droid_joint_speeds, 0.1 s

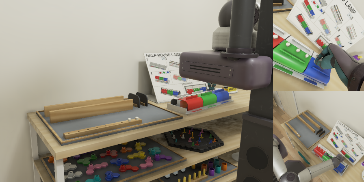R joints 92 87 63 81 -59 31 -36, 467 -396 85, 0 0 -100, 99 11 0, 0, tips 15 41 125, 16 52 126, 7 43 73, -10 40 65, -21 39 59. Torso joints 770. Base. Camera -440 708 369, 81 -54 -22, -55 -83 1

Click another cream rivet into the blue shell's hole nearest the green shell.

[0.00, 0.07, -0.03, -0.03, -0.01, -0.03, -0.05, 1.00, 0.004, 0.023, -0.009, 0.005, -0.031, -0.006, 0.000, 0.001, -0.015, 0.000, -0.003, -0.013, 0.001, 0.000, -0.013, 0.000, 0.000, 0.000, 0.00]
